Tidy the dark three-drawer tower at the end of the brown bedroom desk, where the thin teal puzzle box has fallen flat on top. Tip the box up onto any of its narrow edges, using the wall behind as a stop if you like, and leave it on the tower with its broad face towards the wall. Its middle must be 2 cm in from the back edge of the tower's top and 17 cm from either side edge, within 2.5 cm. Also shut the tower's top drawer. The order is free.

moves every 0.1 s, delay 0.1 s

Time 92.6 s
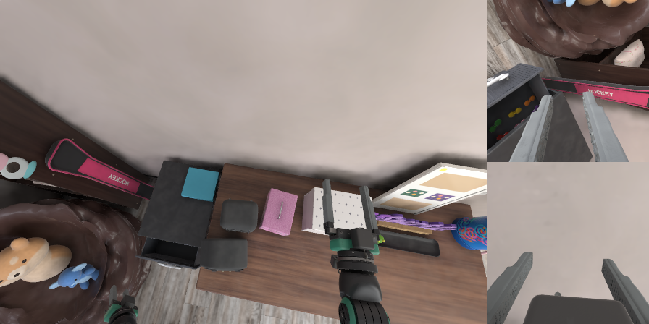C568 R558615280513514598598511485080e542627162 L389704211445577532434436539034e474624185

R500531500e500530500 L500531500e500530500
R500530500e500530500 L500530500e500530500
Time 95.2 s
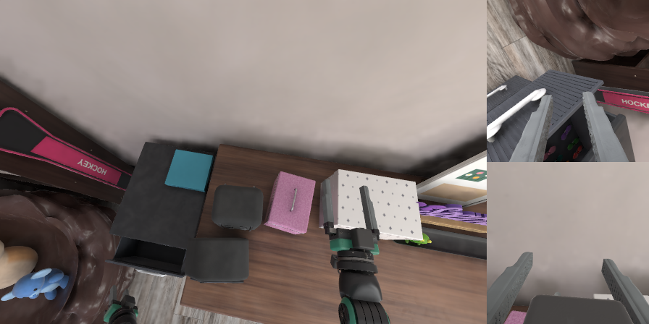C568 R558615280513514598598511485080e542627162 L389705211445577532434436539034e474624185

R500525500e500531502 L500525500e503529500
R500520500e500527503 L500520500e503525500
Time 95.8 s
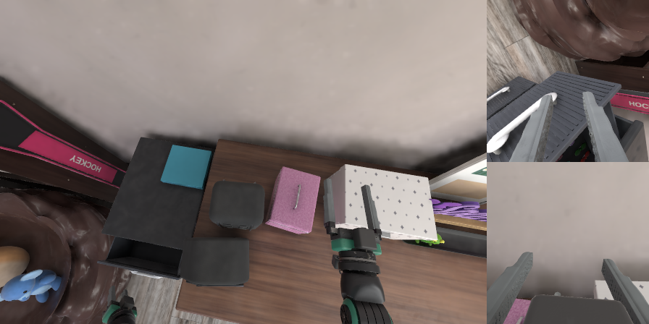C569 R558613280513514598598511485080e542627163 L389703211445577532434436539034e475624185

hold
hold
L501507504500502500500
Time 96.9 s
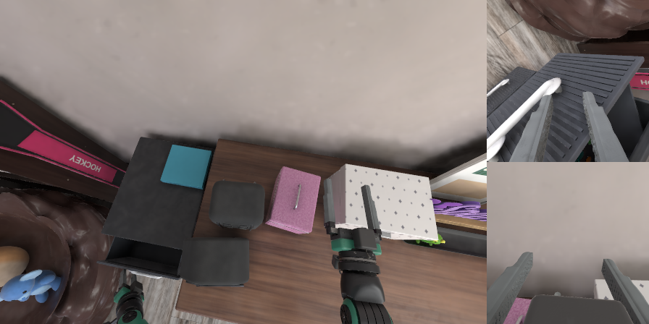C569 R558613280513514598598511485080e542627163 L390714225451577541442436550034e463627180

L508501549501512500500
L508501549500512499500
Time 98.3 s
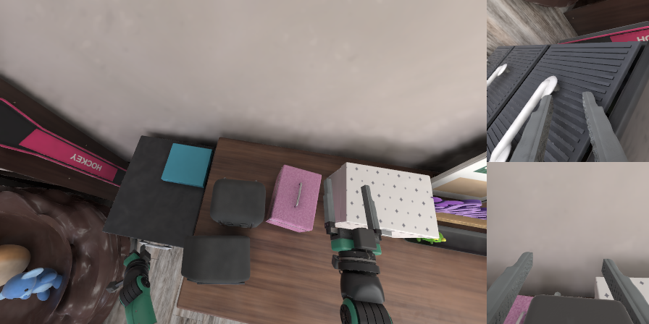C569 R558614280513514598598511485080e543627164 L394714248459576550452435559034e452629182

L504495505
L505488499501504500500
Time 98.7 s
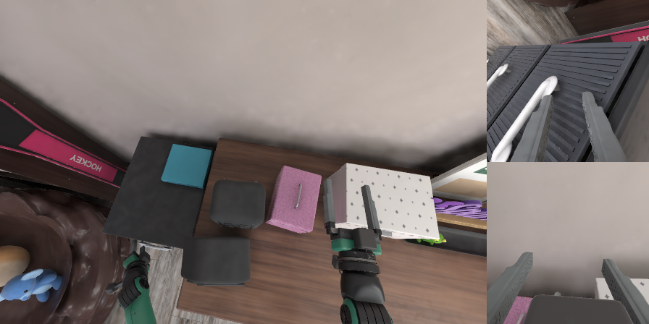C569 R558613280513514598598511485080e542627163 L395710246460576551453435561034e454629180

L516443492503515502500
L517437500503517502500
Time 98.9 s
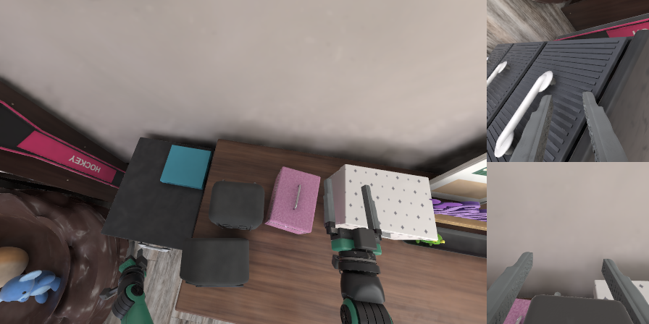C568 R558613280513514598598511485080e542627163 L397705245463576554457435562034e459627176

L522437517503520502500
L528443532503521502500
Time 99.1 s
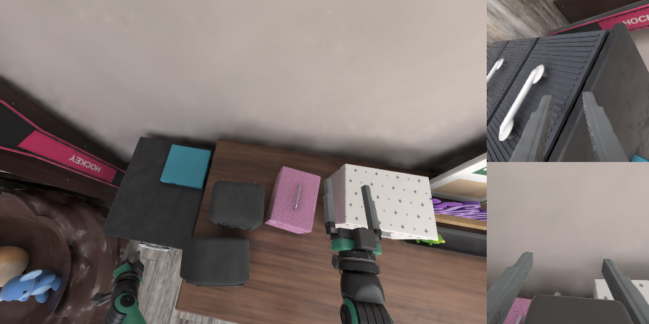C569 R558613280513514598598511485080e542627163 L399695246467575558463433565034e463626174

L533459546503521502500
L536474555502520503500
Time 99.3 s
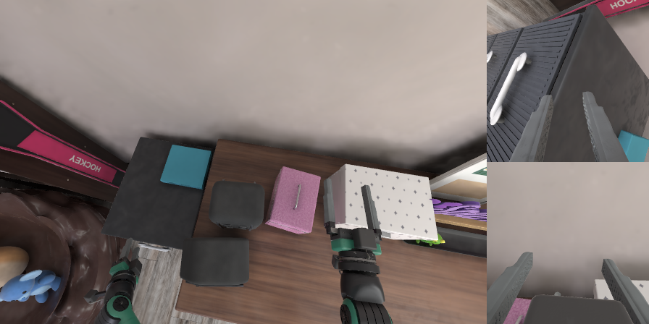C569 R558613280513514598598511485080e542627163 L405686253474573563473432568034e462626172

L537487561501519503500
L538494565501519502500
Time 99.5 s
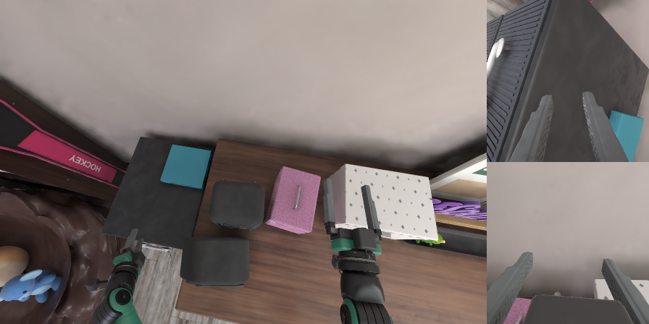C569 R558613280513514598598511485080e542627163 L409685260478573565480431570034e457627171

L539497565501519502500
L539498566501519502500
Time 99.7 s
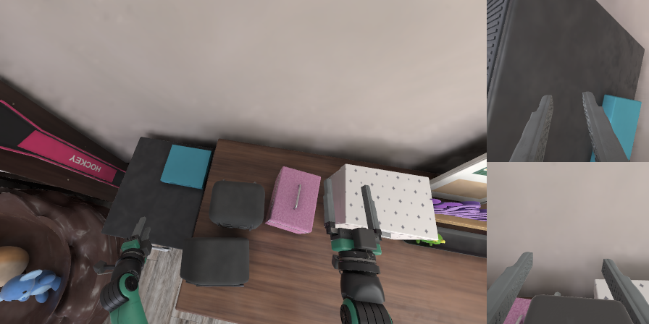C568 R558613280513514598598511485080e542627163 L415684270483572567487431571034e452628175

L539499566501519502500
L538499565500518502500
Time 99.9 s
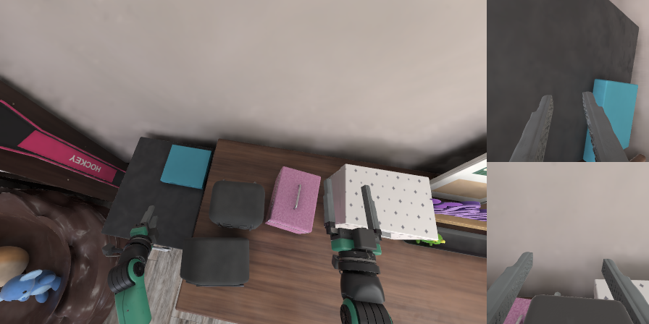C569 R558613280513514598598511485080e542627163 L422684282490572569497430572034e448629181

L537499563500518502500
L535499559500517502500
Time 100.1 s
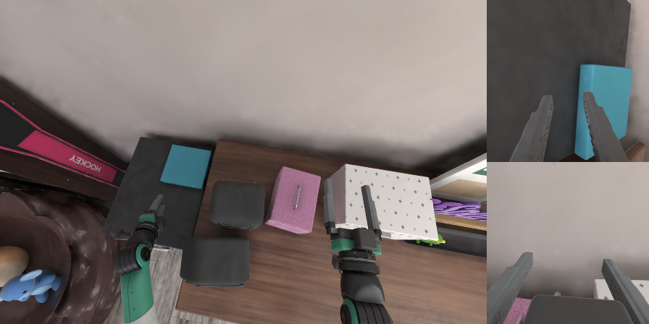C568 R558613280513514598598511485080e542627163 L428684291496572570504431572034e445630188

L529499549500514502500
L523499538500511501500
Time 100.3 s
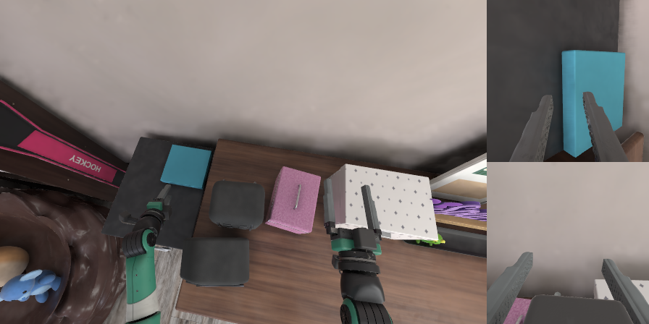C568 R558613280513514598598511485080e542627163 L432684298499572570509431571034e444629196

L514500524
L508500512500504500500
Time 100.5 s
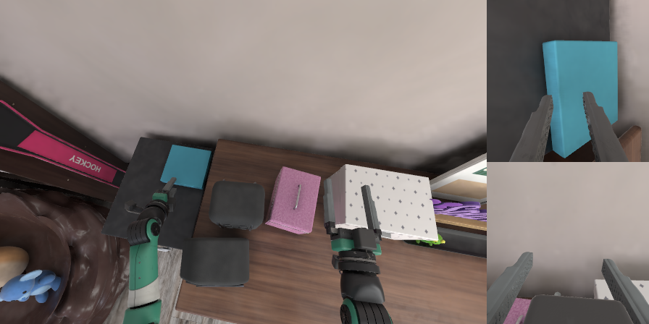C568 R558613280513514598598511485080e542627163 L435684302502572570513431571034e443629200

hold
hold
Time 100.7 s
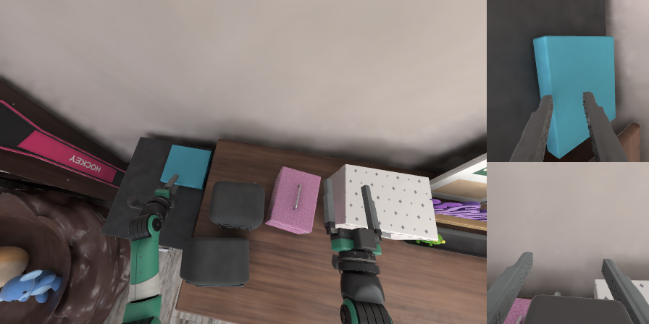C568 R558613280513514598598511485080e542627163 L436684303503572570514431571034e443629201

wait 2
L500507501497500500500
L501514501494500501500
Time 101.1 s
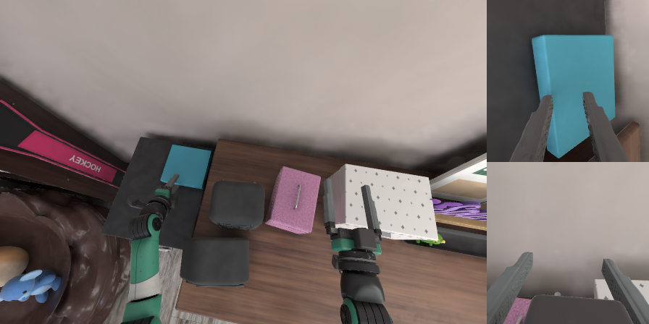C568 R558613280513514598598511485080e542627163 L436684303503572570514431571034e443628201

L502521502491500502500
L503525502490500502500
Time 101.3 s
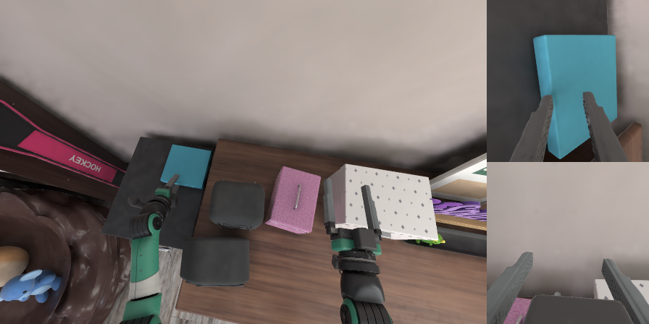C569 R558613280513514598598511485080e542627163 L436686304503574567514433573034e443628204

L502524502492500502500
L501521501495500501500
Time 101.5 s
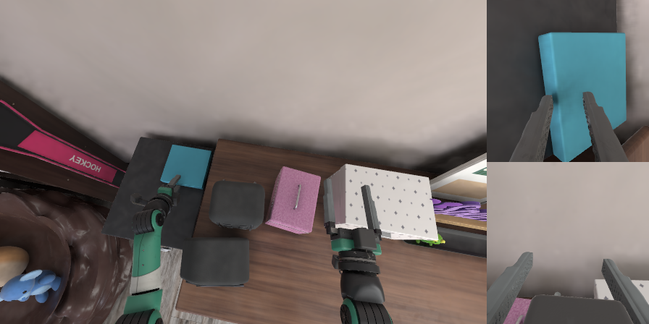C568 R558613280513514598598511485080e542627163 L436690304502577563515437576034e443627207

L500515500
L500509498
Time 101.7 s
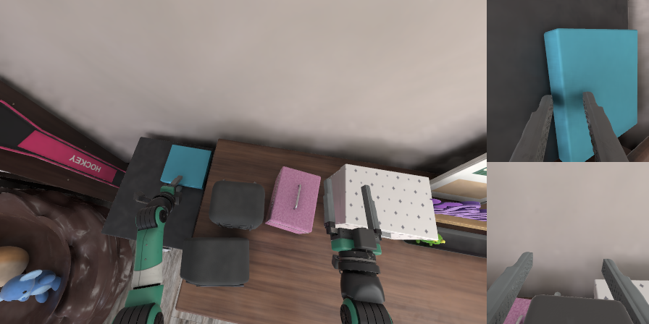C568 R558613280513514598598511485080e542627163 L436693304502579562516439578034e443627209

L499506491
L497506482
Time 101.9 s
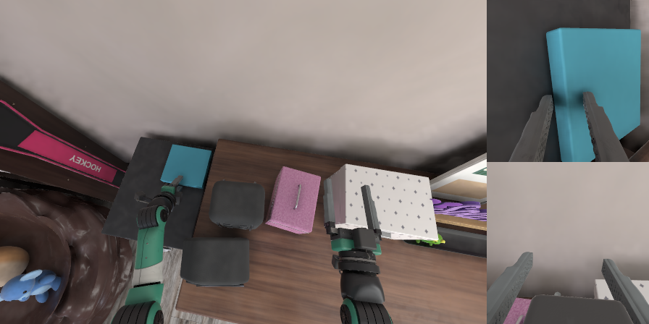C568 R558613280513514598598511485080e542627163 L436693304502578562516438577035e443627208

L494506468498499501497
L491506454498498502500
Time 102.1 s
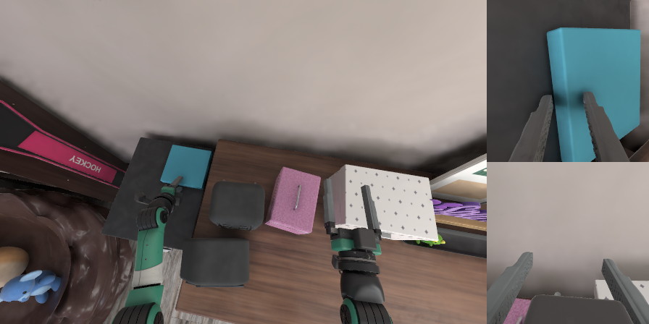C568 R558613280513514598598511485080e542627163 L436693303502578563515438577035e443628205

L489506444498497504500
L488506438499496505500
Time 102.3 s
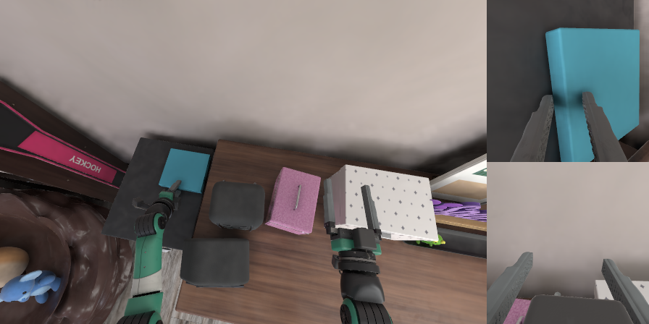C568 R558613280513514598598511485080e542627163 L434693297501578563515438577033e444629198

L487506436499496506500
L487506435499495506500
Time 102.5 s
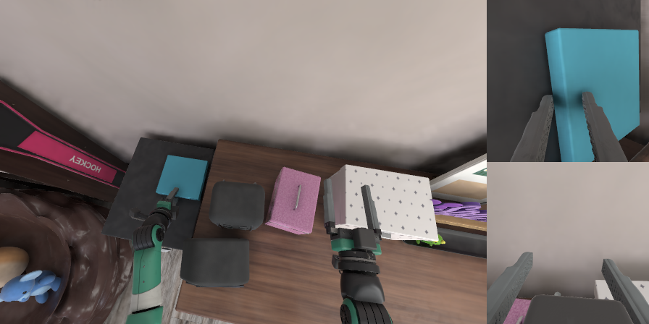C568 R558613280513514598598511485080e542627163 L432693289497577564515437577033e445630189

L487506435499495507500
L487506434499494507500
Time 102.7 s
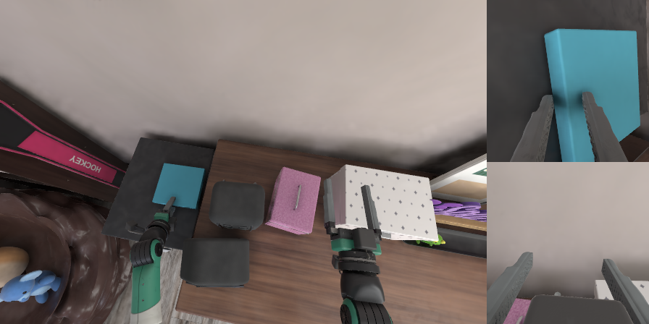C568 R558613280513514598598511485080e542627163 L430693280494576564515437576033e447629180

L488506434499494508500
L487506434499493509500
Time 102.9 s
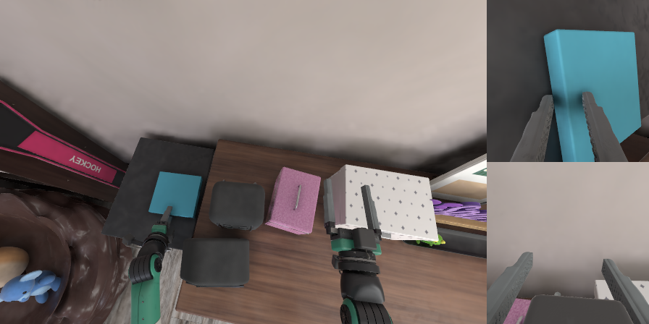C568 R558613280513514598598511485080e542627163 L428693269488575565515436576033e449628172

L488505436498493509500
L488505438498492509500
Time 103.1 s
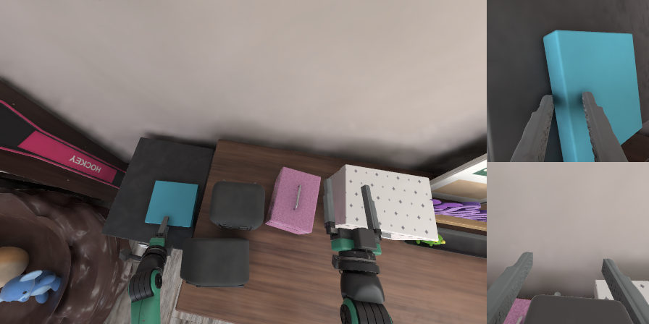C568 R558613280513514598598511485080e542627163 L426693260482573566515436575033e452626164

L490505446498493508500
L492506456498494506500
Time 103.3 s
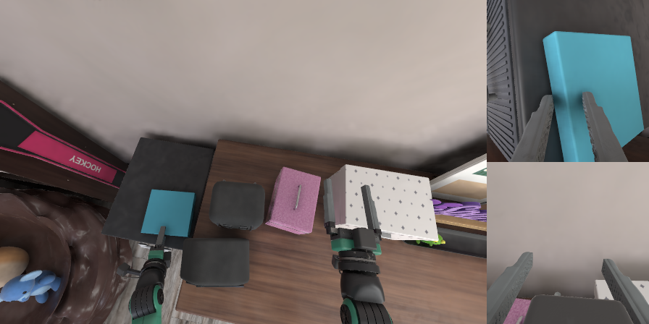C568 R558613280513514598598511485080e542627163 L424693252476572565515436576033e454623158

L495506470498496504500
hold
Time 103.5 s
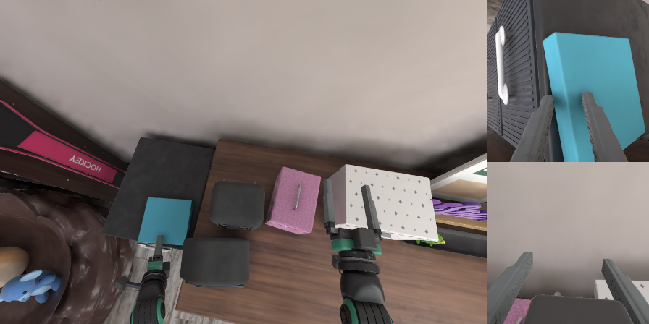C568 R558613280513514598598511485080e542627163 L423693247473571565515436576033e455621154

hold
hold
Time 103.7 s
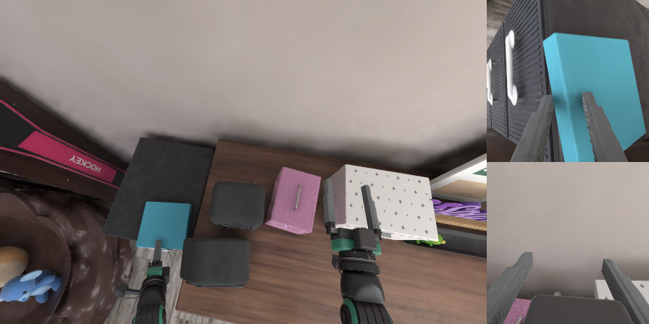C568 R558613280513514598598511485080e542627163 L423693246472570565515436575033e455621153

hold
hold
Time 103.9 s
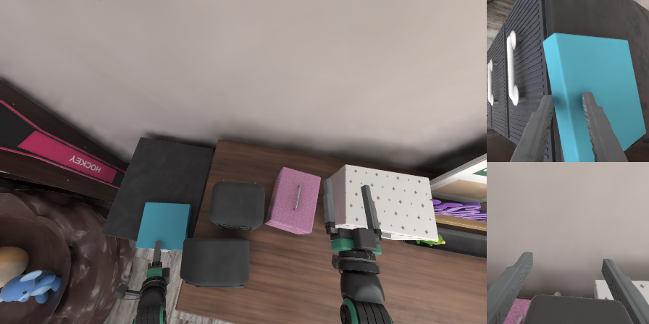C568 R558613280513514598598511485080e542627163 L423693246471570565515436575033e455621153

L500506491496498499500
L499506488496496497500
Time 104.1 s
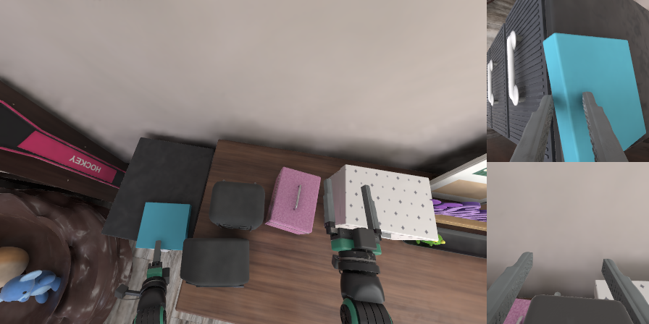C568 R558613280513514598598511485080e542627163 L423693246471570565515436576033e455621153

L499506486496494496500
L499506485497492495500
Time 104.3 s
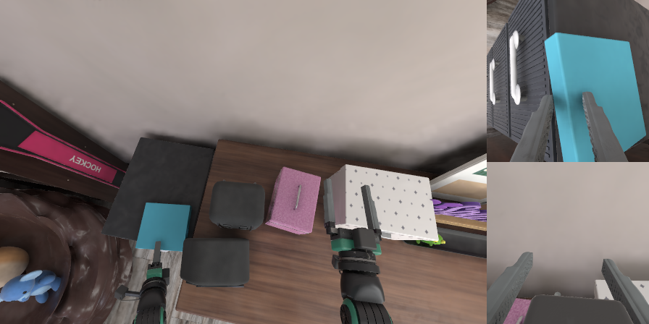C568 R558613280513514598598511485080e542627163 L422693244471571564512436576033e455620153

L498504482
L498503479497495498519
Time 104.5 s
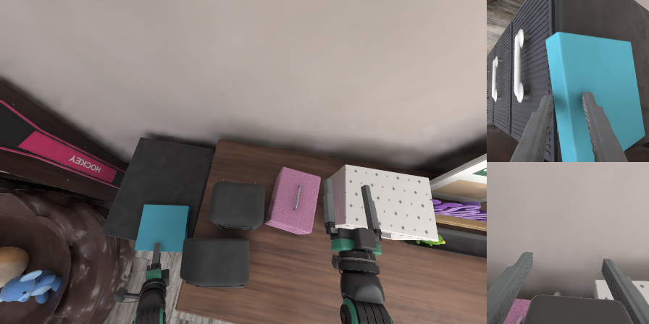C568 R558613280513514598598511485080e542627163 L422693243470572563507436577033e455620152

L498500483
L500498490498498500540
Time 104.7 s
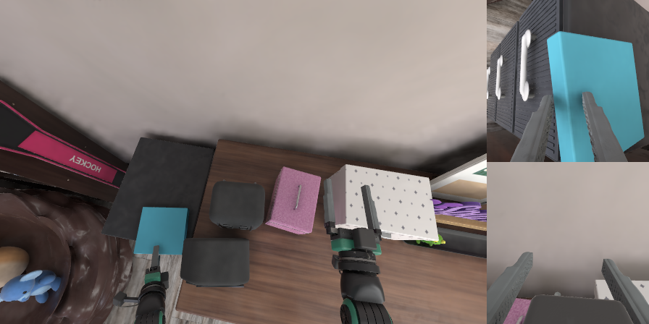C568 R558613280513514598598511485080e542627163 L422693240470573561505437578041e457619151

L500496499502500500539
L500496505507500500500
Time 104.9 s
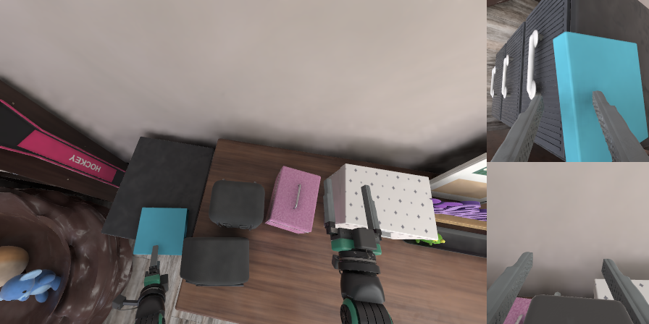C569 R558613280513514598598511485080e542627163 L422693239469573561505438578070e457618150

L499500509509500500500
L500504514509500500500
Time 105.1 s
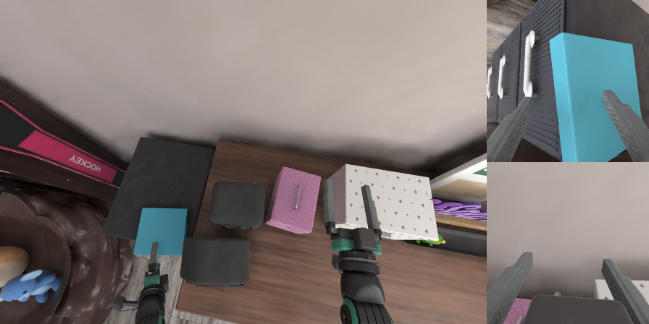C569 R558613280513514598598511485080e542627163 L422692241469570565505433574080e458618150

L499508520508500500500
L500510524508500499500
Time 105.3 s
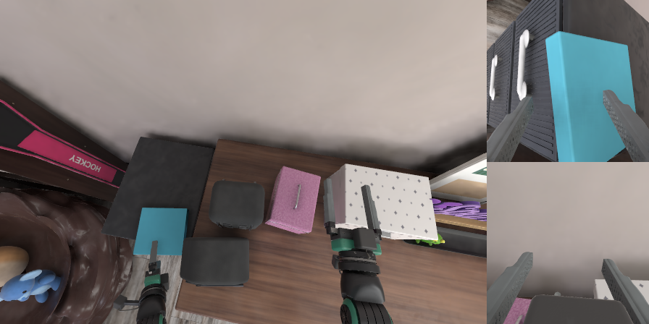C569 R558613280513514598598511485080e542627163 L422693243469568567505431572080e458619152

L501511524508500499500
L501510522508500499500
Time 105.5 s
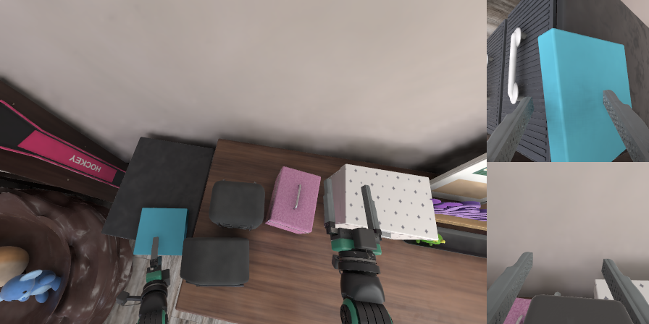C568 R558613280513514598598511485080e542627163 L422695246470565570505428569080e456621155

L501508516
L501503510
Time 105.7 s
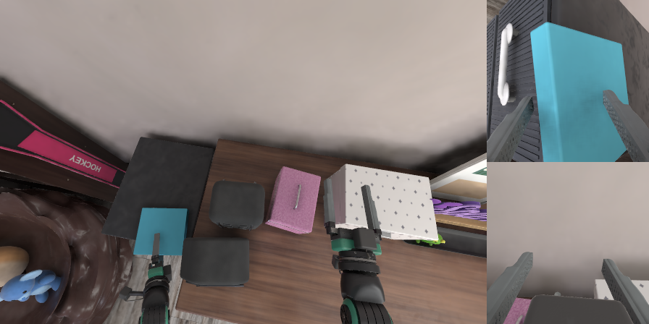C568 R558613280513514598598511485080e542627163 L422697250470562573504425566080e454622157

L501494504
L500483501
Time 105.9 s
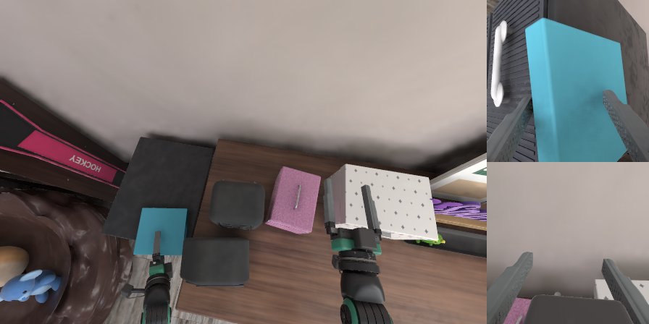C568 R558613280513514598598511485080e542627163 L422696250470562573504425566080e454623157

L499473501
L499465503500500500486
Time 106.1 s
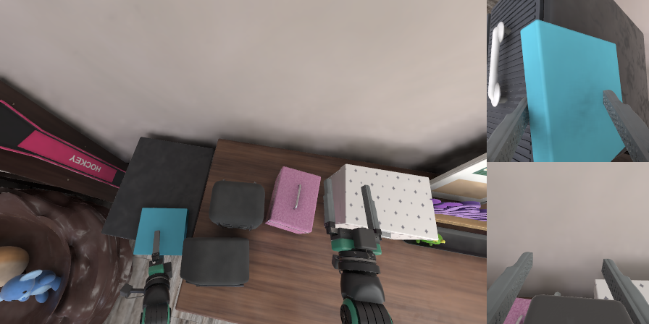C569 R558613280513514598598511485080e542627163 L422692251470562573504425566080e454622156

L497461512501500500500
L496460523502500500460
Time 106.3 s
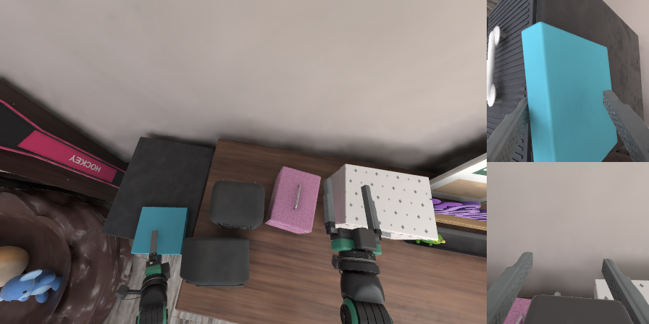C569 R558613280513514598598511485080e542627163 L422687251470562573504425566068e454621154

L494462531503500500470
L493464534503500500474
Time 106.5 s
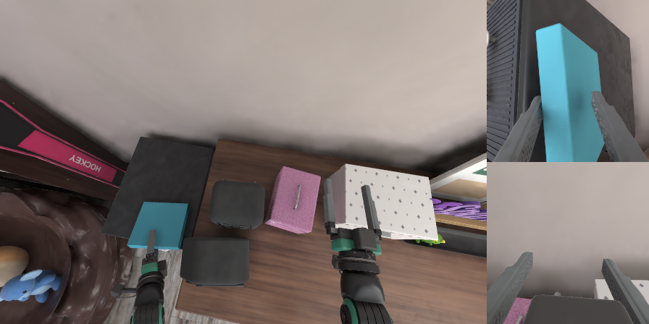C569 R558613280513514598598511485080e542627163 L421680257470560574504423564036e454621155

L493471532
L494479529501500500500
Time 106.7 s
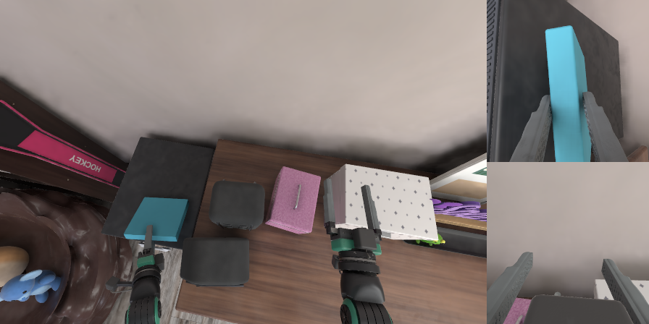C568 R558613280513514598598511485080e542627163 L420676260470559575504423563031e453623157

L494486528501500500493
L495489528
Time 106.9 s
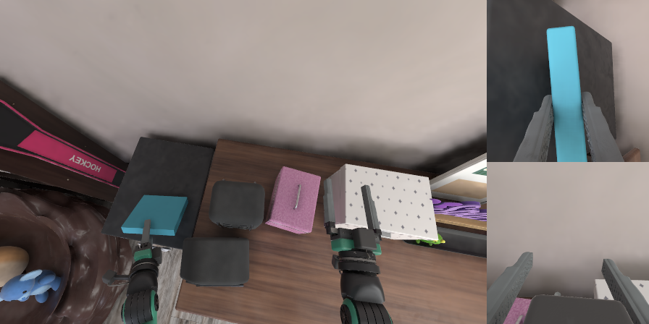C569 R558613280513514598598511485080e542627163 L419674265470559575504422563029e452624161

L494491531500501500500
L494492535500503500500
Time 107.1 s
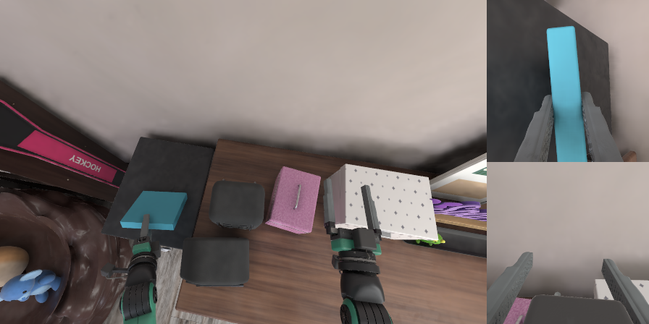C569 R558613280513514598598511485080e542627163 L418672270470559575504423563029e451626164

L492494546500505500507
L491494556501507500500
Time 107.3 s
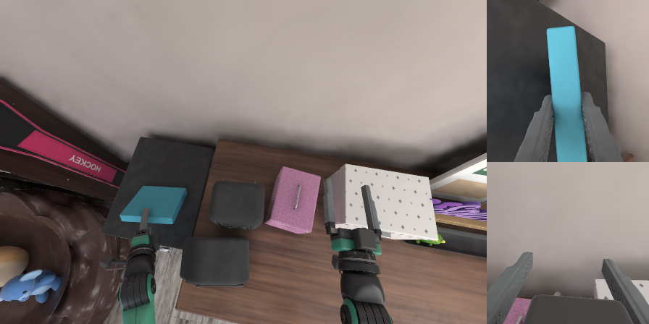C569 R558613280513514598598511485080e542627163 L418672275472560575505423563029e450627170

L491496565500508500500
L493496570500507500500
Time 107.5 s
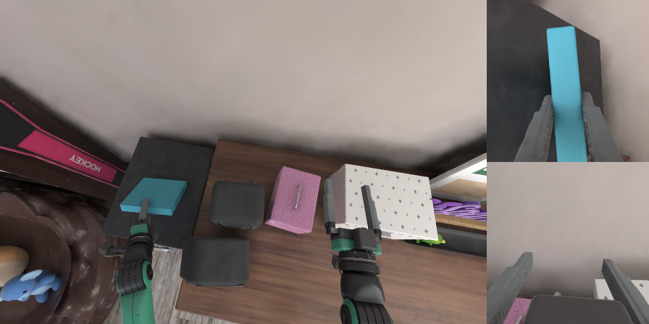C569 R558613280513514598598511485080e542627163 L416671284475559576508423563029e448629178

L496497571499506500500
L499497568498505500500
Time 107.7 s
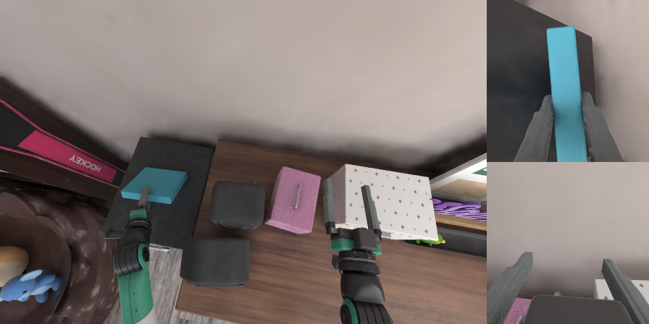C569 R558613280513514598598511485080e542627163 L415671295477560577510423563029e445630189

L500497557
L500498543499503500500
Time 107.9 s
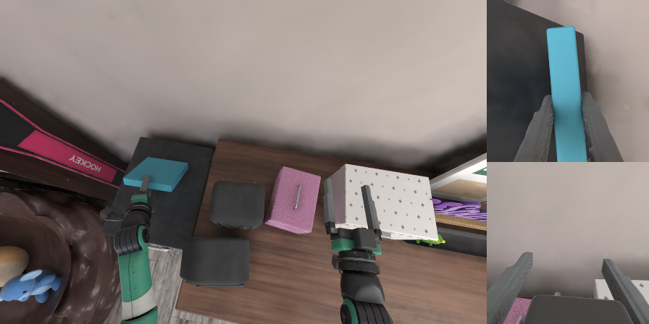C568 R558613280513514598598511485080e542627163 L416671306479561576512424564029e443629198

L501498527
hold
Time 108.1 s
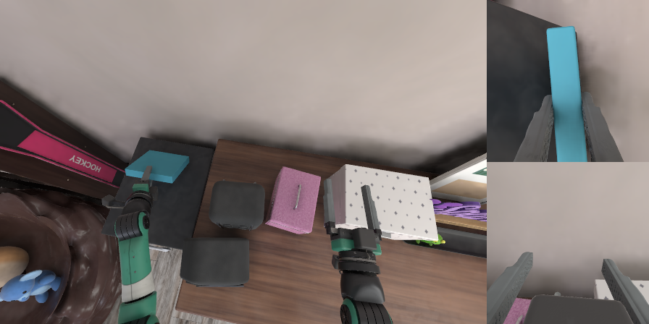C568 R558613280513514598598511485080e542627163 L416670310480561576512424564029e442628204

hold
L500499501500500500500
